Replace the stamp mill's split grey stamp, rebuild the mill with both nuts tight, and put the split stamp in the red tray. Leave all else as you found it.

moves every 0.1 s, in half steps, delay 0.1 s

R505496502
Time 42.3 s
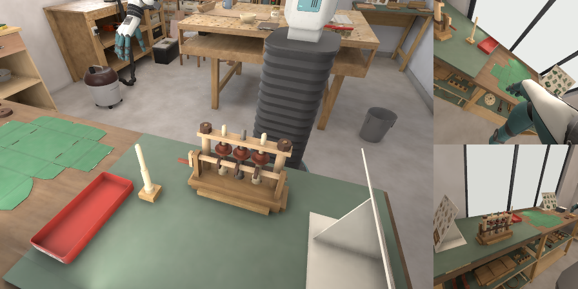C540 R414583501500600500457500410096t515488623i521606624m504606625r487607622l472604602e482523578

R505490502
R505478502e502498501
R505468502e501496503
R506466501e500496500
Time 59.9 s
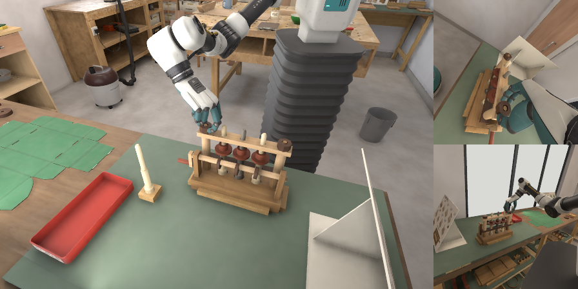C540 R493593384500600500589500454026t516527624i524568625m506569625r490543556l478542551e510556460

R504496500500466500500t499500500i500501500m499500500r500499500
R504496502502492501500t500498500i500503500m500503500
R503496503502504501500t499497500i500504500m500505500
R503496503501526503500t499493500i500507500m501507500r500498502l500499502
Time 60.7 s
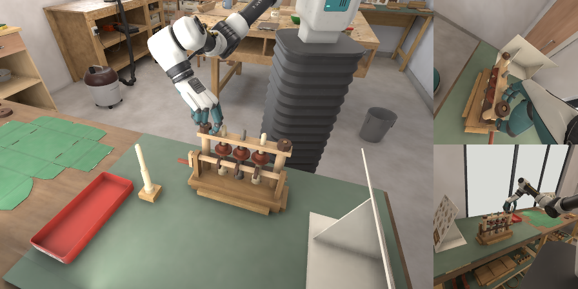C540 R493593384499600501569501428043t515517624i524575625m506575625r490540562l478540555e506560471

R507496503498598499500t500501500i500501500r500500502l500499504
R506496501498598499500r500500502
R504496500498600499500
R505498498498604499500r500500502
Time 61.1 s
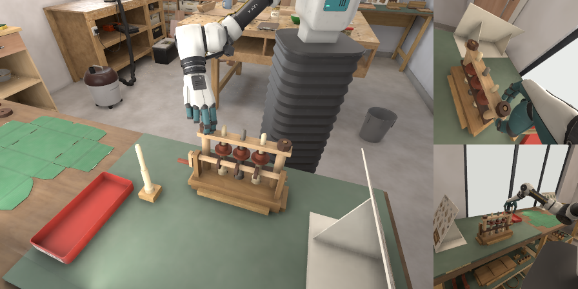C540 R494593384500600500509500400043t515518624i524575625m507575625r490540565l478539559e504567483

R504498500500608500500
R503498499500614500500
R503498499502618501500
R503498499502622501500
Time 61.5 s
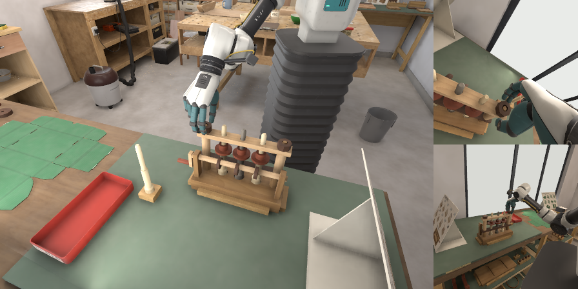C540 R493593384501600499437500422043t515518624i524576625m507575625r490540566l478539559e521579475

R503498499502624501500
R504498500504624502500
R504498500504622500500t500504500i500496500m500496500
R504496500502614501500i500491500
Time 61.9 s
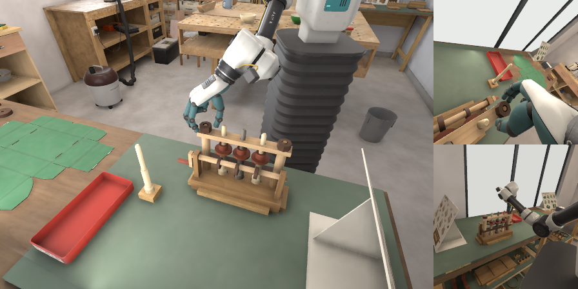C540 R494593384501600499400501495041t515519624i524575625m507575625r490540566l478539559e539576457

R504496502502596501500t500504500i500496500m500496500
R503496503502560501500t500504500i500496500m500496500
R503496503503528499500i500501500m500496500
Rt500503500m499500500
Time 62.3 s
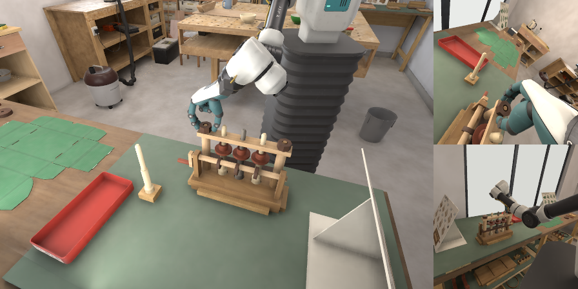C540 R493593383500600500409500541032t516524624i524569625m507571625r490540566l478539559e543568446

Rt499503500
Rt500506499i499497500m499496499r500500499
Rt501518495i498490498m500489497r500500497l501501498
Rt502522493i498487497m500487496
Rt502523492i499487496m500487495r500500497l501501497
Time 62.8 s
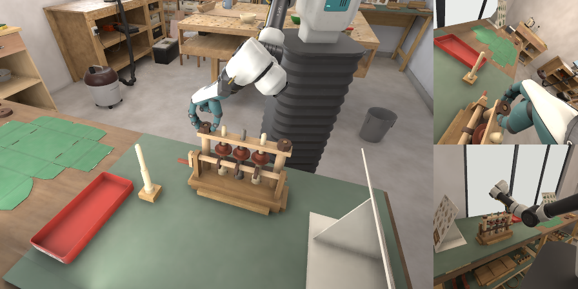C540 R494593383500600500409500541027t516528624i524569625m506569625r490540564l479540558e543567446

Rr500500497
R504496502500484500500l500500498
R502496501500454500500i498488497r500500497l500500498
R500496500499420502500r500500497l500500498
R500496500497396501500t502523492m500487495l500501498
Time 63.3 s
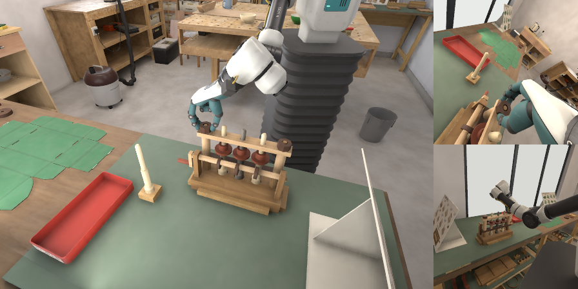C540 R494593383500600501402500522026t516528624i524568625m506569625r491540560l479540555e542573452

R502496501500382500500t502525491r500501497l500501498
R501496503500374500500l500501498
R500496500500374500500t502524492l500501498
R502496501498376499500t502523492i498489497m500488496r499501499
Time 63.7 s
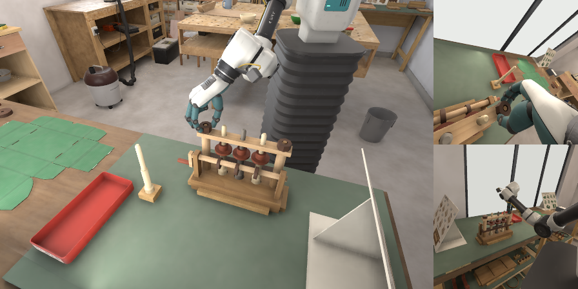C540 R494593384500600501417500445026t515527624i524568625m506569625r491541557l478541552e527580470

R502496501498380499500t502522493i498490498m500489497l500501499
R502496501498384499500t501521493i499491498m500490497r499501499
R502496501498386499500t501520494i499492498m499491497r500502499
R502496501499392497500t500518495
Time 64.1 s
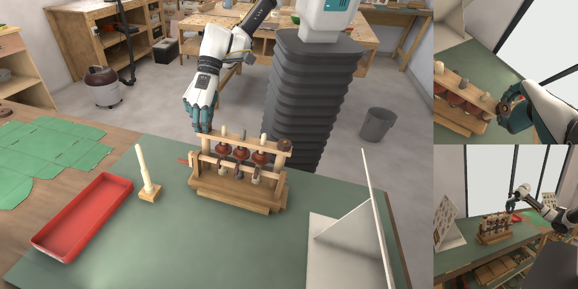C540 R493593384499600501493501400026t516527624i524568625m506568625r490542556l478542551e507570483

R500496500501398498500t500517495i499493498m500492497
R501496498501402498500t500516495
R500496500499400497500t500517495
R498496499499402497500t500520494i498492498m500491497
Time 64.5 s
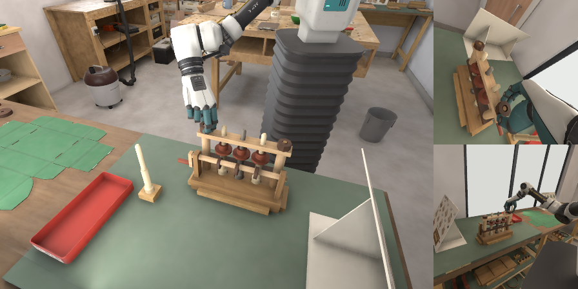C540 R493593384499600501551501414027t516526624i524567625m506568625r490543556l478542551e504562474

R498496499500406500500t500522493i498491497m500490496
R501496498500414500500i498490497
R503496499500436500500t499510498i499495499m500495499
R504496500501466498500t499499500i500499500m500500501
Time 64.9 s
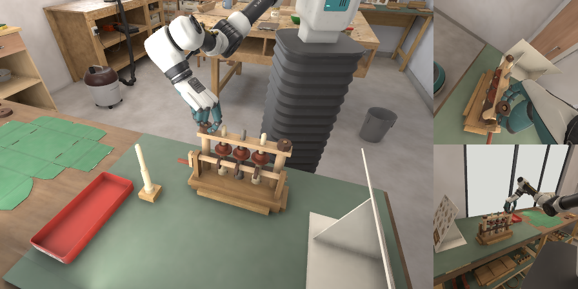C540 R493593384500600499592500460027t518527624i524568625m506568625r490543556l478542551e512553455

R504496502502490501500t499497500i500502500m500503500
R504496502502504501500t498496500i500504500m500505500
R501496503502526501500t497494500i500506500m500507499r500498502l500499502
R500496504500552500500t497494500m500504500r500499504l500499503
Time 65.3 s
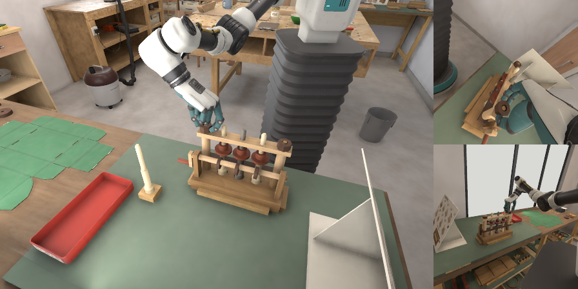C540 R493593383500600500594500465034t518523624i524572625m506572625r490543556l478542551e512553455

R502496505500574500500m500502500r500498507l501498505
R506496507500588500500t499498500l500499503
R507496505498596499500r500500504l501498504
R507496503498598499500r500500502
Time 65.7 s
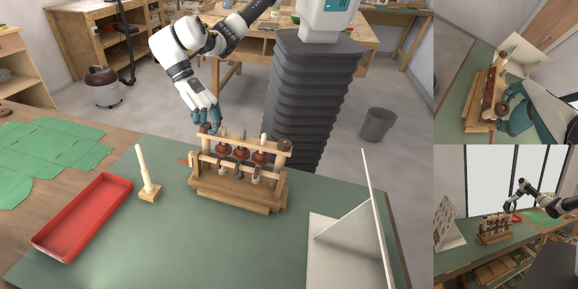C540 R493593384499600501558501418043t515518624i524575625m506575625r490541563l478540556e504562474

R506496501498598499500r500500502l501499503
R504496500498600499500
R505498498500604500500r500500502
R505498498500608500500r500499501l500500501
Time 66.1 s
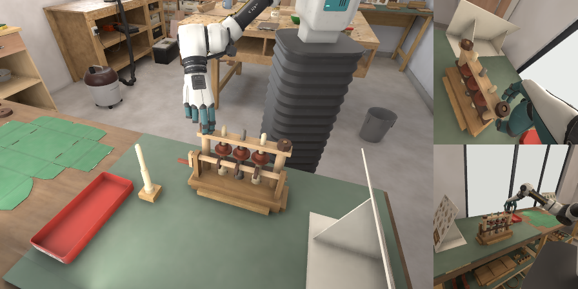C540 R493592384500600500502500400043t515518624i524575625m506575625r490541565l479539559e507569483

R504498500500614500500r500499501
R503498499500616500500
R503498499502622501500
R503500499502626501500
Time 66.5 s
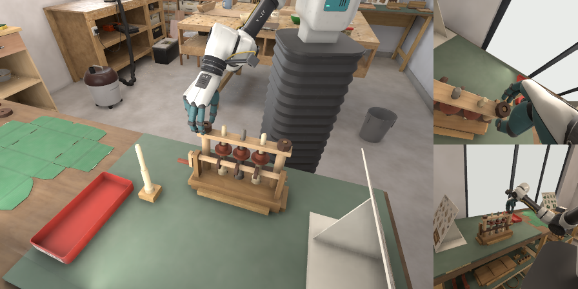C540 R493592383501600499431500427043t515518624i524575625m506575625r490540566l479539560e526579471

R504498500502626501500
R504498500504624500500t500503500i500497500m500497500
R504496500504612500500t500505500i500496500m500495500
R504496502504598502500i500496500
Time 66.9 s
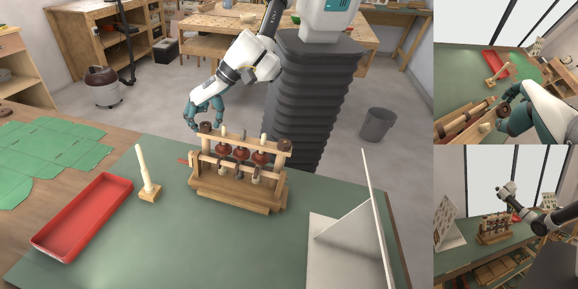C540 R493592383501600499400501504040t515519624i524574625m506574625r490540566l479539560e541573452

R503496503502566501500t500504500i500496500m500495500
R503496503502530501500t500503500i500496500m500495500
R503496503t500503500i500496500m500500499
R505496502500498500500t500503500i500497500m500501500
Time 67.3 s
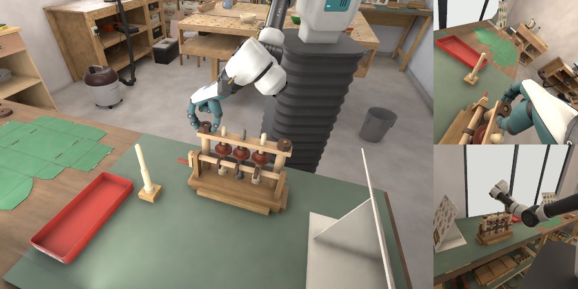C540 R493593383499600500409500541031t515524624i524569625m506570626r490540566l479539560e543567446

R505496502500474500500i499499500m500497499
R504496502500440500500t501515496i499493498m500490497r500500498l500501498
R503496503500408500500t502523493i498488497m499485496r500500497l501500497
R503496503500388500500t501521493i499489497m499487496
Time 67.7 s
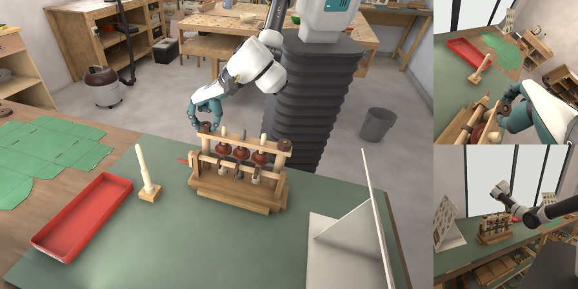C540 R493593383500600500401500516027t516527624i524567625m506570625r490540565l479539559e541574453

R503494503500378500500r500500497l501501497
R502494505500372500500t500523493i499490497m500487496r500500497l501500497
R500494504500374500500t500524492i498489497
R500494504500380500500r500500497l500500498
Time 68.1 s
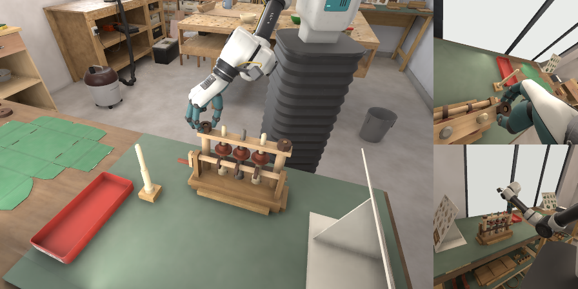C540 R494592383500600501422500437026t517527624i524566625m506568625r490540561l479540555e525579472

R501496503498384499500t500522493i498491498m500489496l500500498
R500496504499388497500t499519494i499492498m500490496r500501497
R498496504499388497500t499516495i499494498m500492497l500501498
R497496501501394498500t498514496
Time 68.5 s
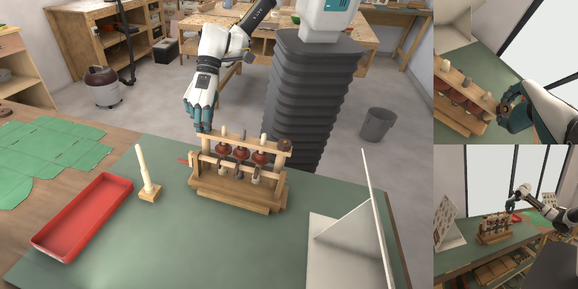C540 R494592384499600500500500400026t517526624i524566625m506568625r491540558l479540552e506569483

R497494501501398498500t498513497i499495499m500493498r499501499
R496494498501402498500t498516496i499494499m500492498r499501499l500501499
R496496500498402499500t498519495i499493498m500491497
R496496498498404499500t497517495r500501499l500501499
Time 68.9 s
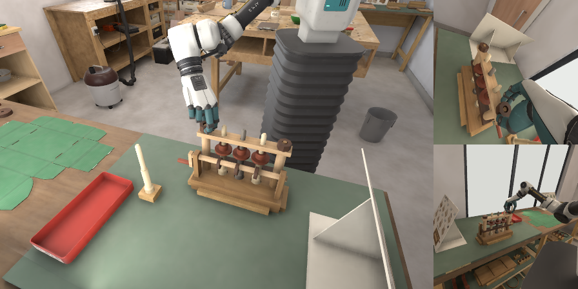C540 R493592384499600500564501423026t517526624i523566625m506568625r490541557l478541551e505561473

R496496498500410500500t497515496i499493498
R497496497503420499500t497511497i500495499m500493498
R501496498503448499500t499504499i500498499m500498499
Rt500499500i500501500m500501500r500499500
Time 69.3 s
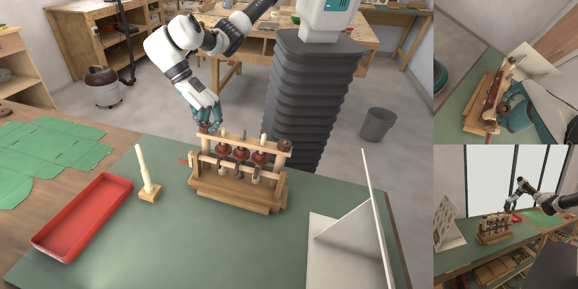C540 R493592384500600499593500463027t517527624i524567625m506569626r490542556l478542551e512552454

Rt500497500i499503500m500503500
R501496503500510500500t499495500i499505500m500505500
R501496503500538500500t497493500i499506500m500506500r500498503l500499501
R502496505502566501500t497494500i500506500r500499506l501498505
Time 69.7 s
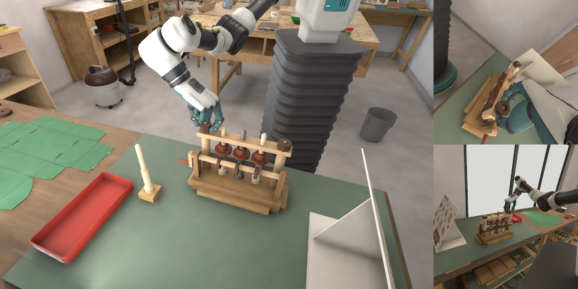C540 R493592383500600499593500463035t518522624i523572625m506573626r490541556l478542551e511554457

R506496507502584501500t498497500m500502500l500498504
R507494505500592500500i500501500r500500503l501498504
R507496503498598499500r500500502l500499505
R505496502496598498500i500499500r500500502
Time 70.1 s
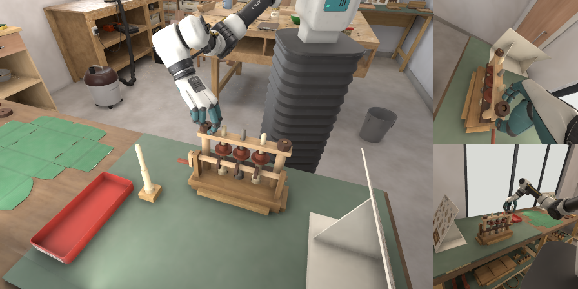C540 R493592384499600501558502419043t516518624i523576625m506576626r490540562l479539556e504562476

R506498501498598499500r500500502
R504496500498602499500r500500502
R505498498498606499500r500500502
R505498498500610500500
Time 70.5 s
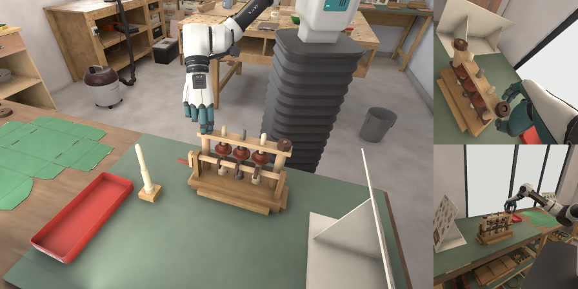C540 R493592384500600500492500400043t516518624i524576625m506576626r490540565l478539559e508571483

R503498499500614500500
R503498499500618500500
R503498499502624501500
R505498498503626499500
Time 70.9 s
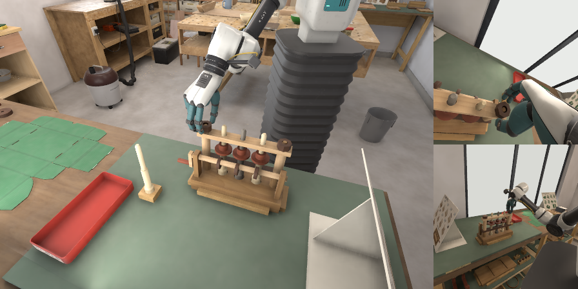C540 R493592383500600498424499435043t516518624i524576625m506576626r490540566l478539559e529580469

R505498498503626499500
R504498500504620500500t499505500i500496500m500495500
R504496502504606500500
R504496502504582502500i500496500m500495500
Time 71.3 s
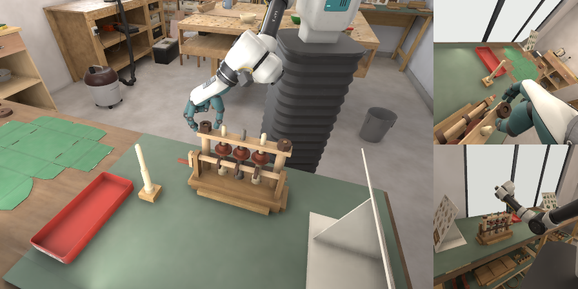C540 R493592383500600499401501514039t515520624i524574625m506573626r490540566l478539559e542571450

R505496504502544501500t500504500i500496500m500494500
R505496504502518501500t500504500i500496500m500499499
Ri500496500
Ri500499500m500496499
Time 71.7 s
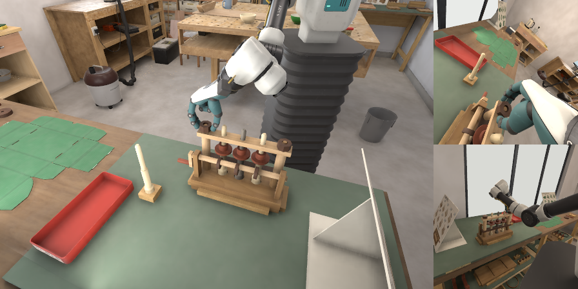C540 R493592383499600500409500541030t515525624i524569625m506571626r490540566l478539559e543567445

Rt501515496i499493498m500489497r500501498l501501498
Rt503527490i498487496m500483494r500500497
Rt503527490i498487496l501500497
Rt502520493i499490497m499487495r500500497l501500497
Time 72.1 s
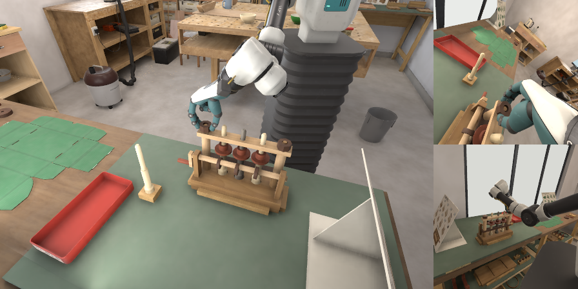C540 R493592383499600500409499541026t516528624i523567625m507569625r490540563l479539557e543567445

R504494502498498499500t501516495i499492498m499488496r500500497
R504496502498472499500t501515495i499493498m499489496r500500497l500500498
R505496504500440500500t501517495i499492498m500488496r500500497l500500498
R505494504500408500500t501519495i499491498l500500498
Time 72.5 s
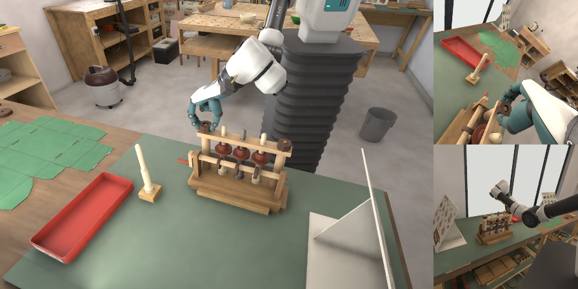C540 R493592383500600500403500524026t516527624i523567625m506569625r491540560l479539554e542571449

R503496503500388500500t501522493i499489497m500486495r500501497l500501498
R503496503500376500500t500522493l500501498
R503494503500374500500t500521493i499491497m500487496
R503494503498374499500t500520494i499492498m500488496r499501499l500501499
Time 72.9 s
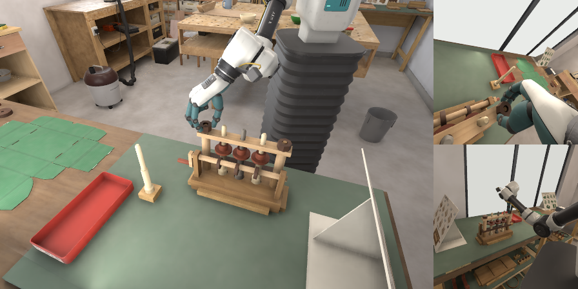C540 R494592383500600501416500446026t516527624i524566625m506568625r491541557l479540552e531580467

R501494503498380499500m500489496l500501499
R501494503498382499500t499519494i499493498r499502499
R501496503500386500500m500490496
R499496502501390498500t499517495i499494498m500491497
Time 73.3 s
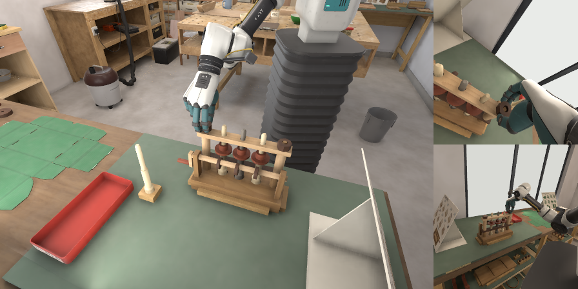C540 R494592384499600501483500402026t516527624i524566625m506568625r490542556l478542551e509572482

R499496502499396497500
R498494499499398497500t499519494i499493498m500490496
R498494499499402497500m500489496
R496496498501402498500t499521493i499492498
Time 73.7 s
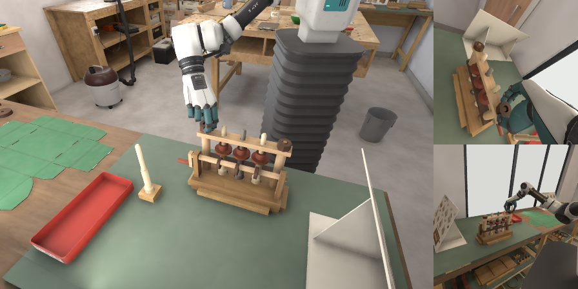C540 R494592384499600500550501413026t516526624i524566624m506568625r490542556l478542551e504562477

R496496498500404500500t499522493
R497496497500410500500
R499496497500420500500t499517495i499493498m500491497
R503496499501448498500t499505499i500498499m500497499
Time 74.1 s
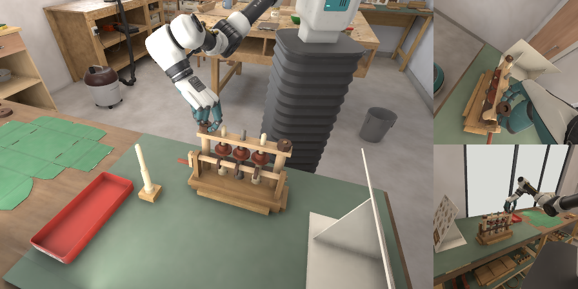C540 R493592384499600499591500458026t516527624i524567625m507569625r490542556l478542551e511554458

R502496501501476498500t500499500i500501500m500501500
R504496502502496501500t499497500i500503500m500503500
R504496502502510501500t498495500i500505500m500505500
R504496502502538501500t498493500i499506500m500506500r500500503l500500503
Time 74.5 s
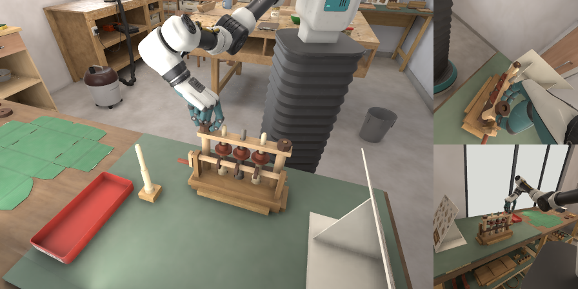C540 R493592383500600499594500466033t517523624i524570625m507571625r490542556l478542551e512552454

R503496503500566500500t497494500m500504500r500499504l500499503
R504496506500584500500t498497500r500498507l501498506
R506494507501592498500t499499500i500501501r500499504l500499503
R505496504499598497500r500500504l500500503
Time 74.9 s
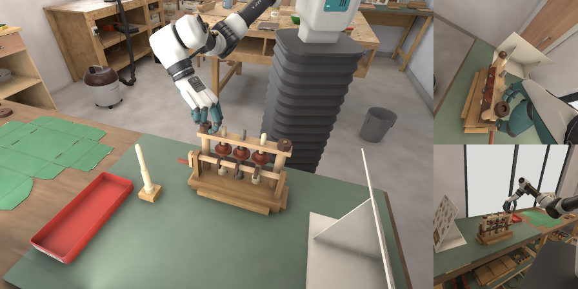C540 R493592384499600501565501424043t515518624i524575625m507575625r490541562l478540556e505561472

R505498502498600499500t500501500r500500502l500500502
R506498501498598499500r500500502
R506496501500602500500r500500502
R505498498500608500500r500500502l501500501
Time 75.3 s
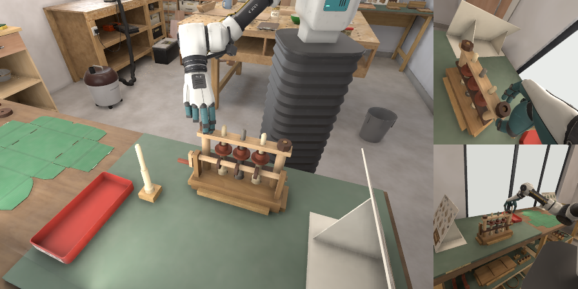C540 R494592384500600500502500400042t515518624i524575626m507575625r490541565l478540558e505568483

R503498499500610500500
R503498499500614500500r500499501
R503498499500620500500l500499501
R503498499502622501500
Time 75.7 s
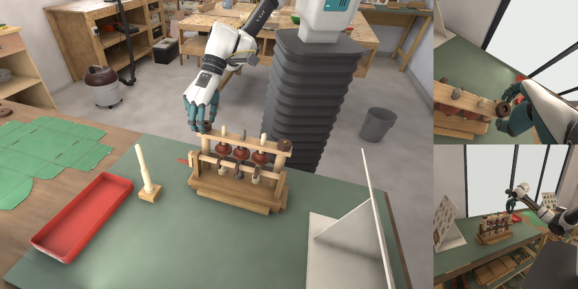C540 R493592384501600499431500428042t515519624i524575626m507575625r490540566l479540559e524579473

R503498499504624500500
R504498500504626500500
R504498500504620502500t500504500i500494500m500495500
R504496500504606502500
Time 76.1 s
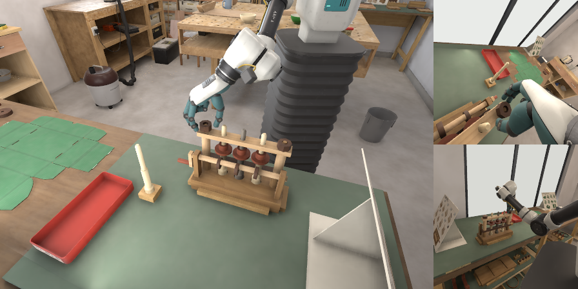C540 R493592383500600499400500504041t515519624i524574626m507575625r490540566l478539560e540574454

R504496502502582501500t500504500i500494499m500495500
R503494503502546501500t500504500i500495500m499500500
hold
R505496504500502500500t500503500i500501500m500501500
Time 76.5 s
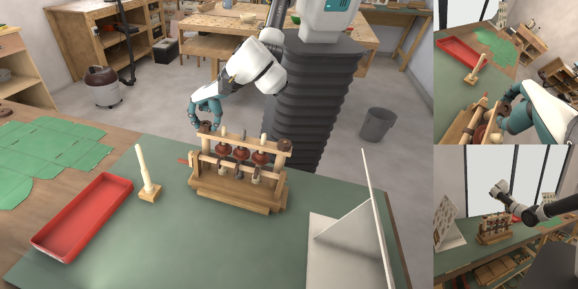C540 R493592383500600500409500541031t515524624i524568626m506572625r490540566l478539560e543567446

R505496502500488500500t500501500i500498500m500499500
R505496502500458500500t501510498i499493498m500494498r500500498l500500499
R503496503500424500500t502519495i498487497m500489497r500500497l501500497
R503498503500398500500t503527491i498483495m500485495
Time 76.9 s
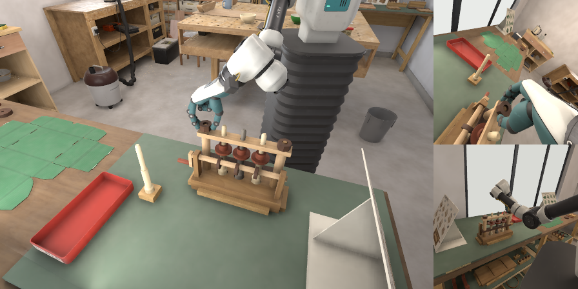C540 R494592383500600500401500516027t515527624i524568626m506570625r490540565l478539559e542572451

R503496503500382500500t502526490i498484495r500500497l501501497
R503496503500374500500t502529489i498483495m500485495r500500497l501501497
R501496503500374500500t502526491i497485496m499487496
R501496503500376500500t502524492i497486496m499488496r500500497l500500498
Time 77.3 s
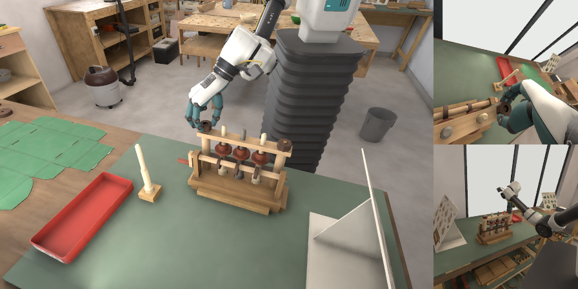C540 R494592383500600500422500437025t515527624i524565625m506569625r490540561l479540555e528579469

R501496503500382500500t502521494i498489497m499491497l500500498
R500496504498384499500t501516496i499492498m500494498r500501497l500500498
R499496502499386497500t499510497i499494498m501497499r500501497l500501498
R499496502499392497500t499507498i499496499m501498499
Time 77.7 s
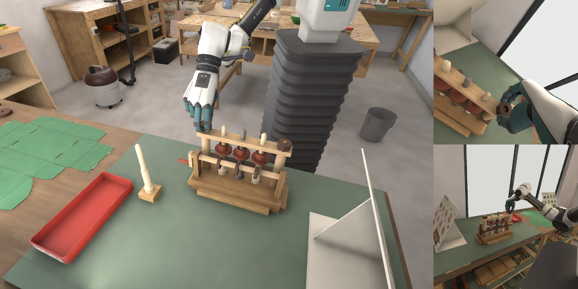C540 R494592384499600501492501400026t516526624i524566626m506569625r490540558l479540553e507570482

R497496501499400497500t499506499r500501498l500501499
R498496499498402499500t499511498i499495499m500497499r500502499
R496496498500402500500t500518495i499491497m500494498l500501500
R496496498500402500500t500520494i499490497m500493498l500501500
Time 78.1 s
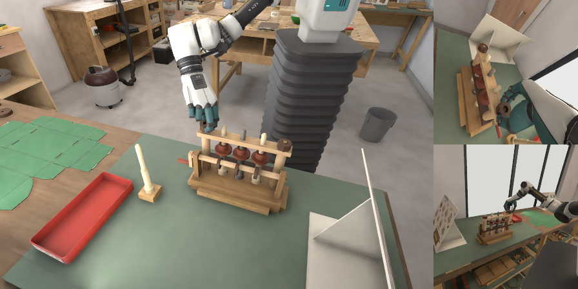C540 R493591384499600500557501418027t516526624i524566626m506569625r490542557l478541552e504562475

R497496497501406498500m500492498
R497496497501414498500t499519495l500500499
R501496498501432498500t499509498i499494499m500496499
R503496499500464500500t500499500i500499500m500500499l500500501
